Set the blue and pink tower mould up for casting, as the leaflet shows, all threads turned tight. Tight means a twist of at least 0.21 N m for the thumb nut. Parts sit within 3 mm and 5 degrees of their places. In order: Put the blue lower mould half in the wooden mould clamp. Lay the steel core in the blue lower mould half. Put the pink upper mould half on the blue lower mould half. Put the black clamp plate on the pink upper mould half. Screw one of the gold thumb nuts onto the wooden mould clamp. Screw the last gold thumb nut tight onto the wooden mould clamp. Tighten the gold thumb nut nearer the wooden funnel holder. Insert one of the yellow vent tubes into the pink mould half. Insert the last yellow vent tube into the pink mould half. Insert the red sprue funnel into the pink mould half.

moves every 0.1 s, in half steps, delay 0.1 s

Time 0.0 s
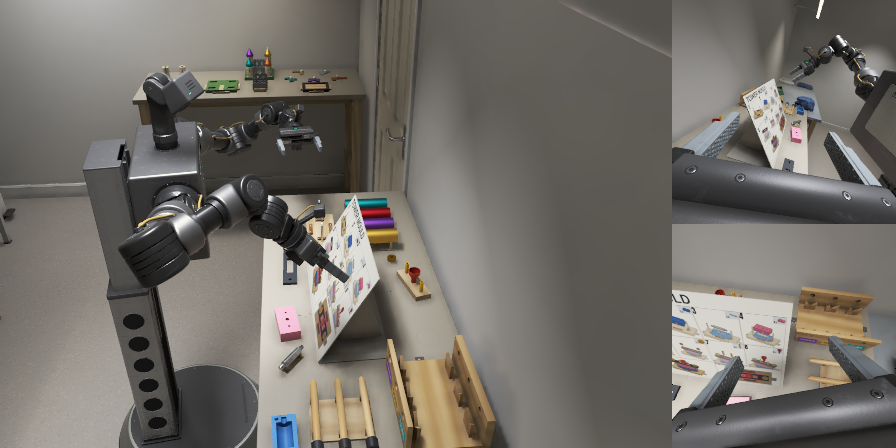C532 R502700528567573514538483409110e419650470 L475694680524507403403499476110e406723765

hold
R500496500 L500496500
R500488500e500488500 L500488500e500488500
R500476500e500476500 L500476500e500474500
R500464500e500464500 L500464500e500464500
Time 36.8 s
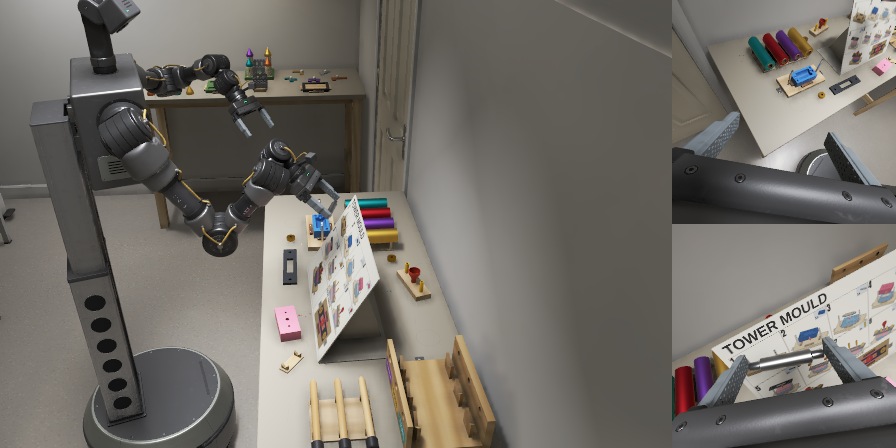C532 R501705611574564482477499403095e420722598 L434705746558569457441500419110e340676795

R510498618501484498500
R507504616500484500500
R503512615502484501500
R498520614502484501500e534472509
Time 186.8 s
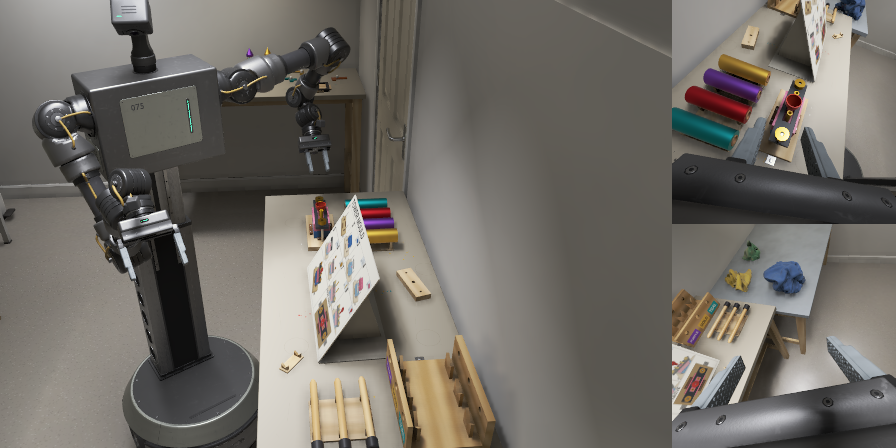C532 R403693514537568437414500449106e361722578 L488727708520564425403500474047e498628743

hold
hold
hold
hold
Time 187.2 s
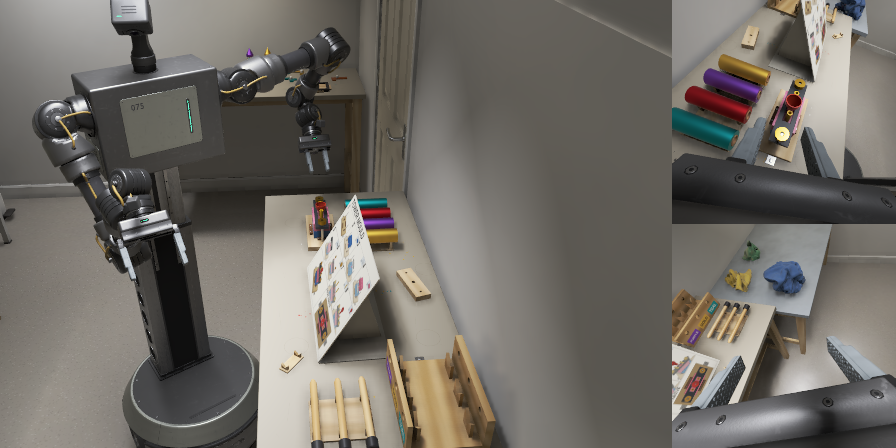C532 R403693514537568437414500449106e361722578 L488727708520564425403500474047e498628743

done
